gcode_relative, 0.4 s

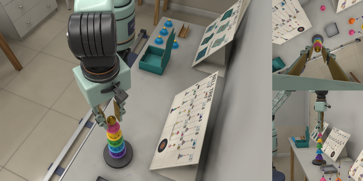R 466 -904 327, 0 0 -100, -56 -83 0, 40. Base. Camera 679 -1186 935, -24 55 -80, 92 39 -1

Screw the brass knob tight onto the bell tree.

G91 G1 X-0.5 Y0.4 Z-0.2 A0.0 B0.0 C35.7 S40.4
